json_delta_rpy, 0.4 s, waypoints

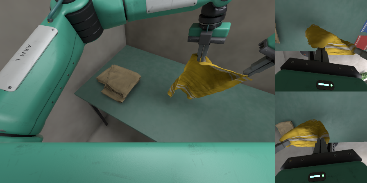R 407 -400 1213, 13 20 -97, -49 -84 -24, 2. L 488 -257 1211, -11 -20 -97, -50 -84 23, 3. Base. Head 0 55. Camera 124 -2 1497, 57 0 -82, 0 -100 0

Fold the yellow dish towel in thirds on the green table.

{"right": {"position": {"x": 2.9, "y": 5.7, "z": 0.0}, "rotation": {"roll": 0.1, "pitch": 0.0, "yaw": 0.5}, "grip": 0.00}, "left": {"position": {"x": 2.8, "y": 5.8, "z": 0.0}, "rotation": {"roll": 0.0, "pitch": 0.0, "yaw": 0.3}, "grip": 0.03}, "base": {"forward": -0.9, "left": -2.1, "turn_left": -0.2}, "head": {"pan": 0.0, "tilt": 0.1}}
